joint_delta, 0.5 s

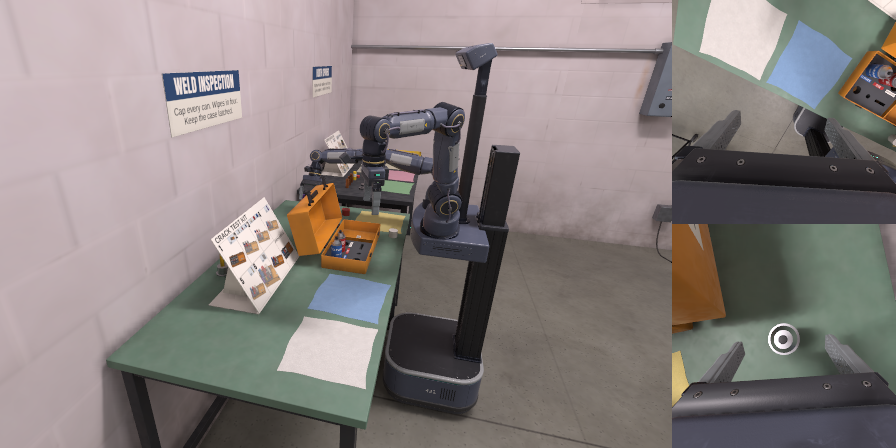R joints 5 82 10 13 -6 83 -85, 718 -152 122, 5 41 -91, 99 -13 -1, 105. L joints 18 6 -32 70 -9 89 -29, 296 570 402, 0 0 -100, 36 -93 0, 110. Torso joints 568. Base. Camera 148 1643 804, 21 -89 -40, -97 -24 2

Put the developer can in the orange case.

R494548498479499469498485
